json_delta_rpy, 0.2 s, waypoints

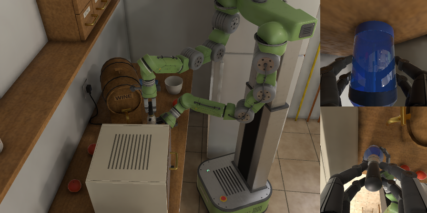R 582 41 275, 1 0 -100, -25 -97 0, 22, tips 19 -19 147, 18 19 147, -18 19 146, -18 -19 147. L 580 42 83, 83 22 -51, -26 97 0, 79, tips 19 48 147, 18 -47 146, -18 -46 147, -18 46 146. Base. Camera 849 1197 1286, -20 -74 -65, -95 30 -4

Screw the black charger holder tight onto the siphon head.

{"right": {"position": {"x": 0.0, "y": -0.2, "z": 0.0}, "rotation": {"roll": 0.0, "pitch": 0.1, "yaw": -1.4}, "grip": 0.08, "thumb": {"thumb_x": 0.0, "thumb_y": 6.7, "thumb_z": 0.0}, "index": {"index_x": 0.0, "index_y": -6.3, "index_z": 0.0}, "middle": {"middle_x": 0.0, "middle_y": -4.0, "middle_z": 0.0}, "ring": {"ring_x": 0.0, "ring_y": 6.5, "ring_z": 0.0}}, "left": {"position": {"x": -0.3, "y": 0.5, "z": -0.2}, "rotation": {"roll": 0.5, "pitch": 0.2, "yaw": -0.4}, "grip": 0.51, "thumb": {"thumb_x": -0.5, "thumb_y": -24.1, "thumb_z": -3.0}, "index": {"index_x": -1.0, "index_y": 36.1, "index_z": -6.0}, "middle": {"middle_x": -1.0, "middle_y": 36.0, "middle_z": -6.4}, "ring": {"ring_x": -1.0, "ring_y": -36.0, "ring_z": -8.0}}, "base": {"forward": -0.2, "left": 0.0, "turn_left": 0.0}}
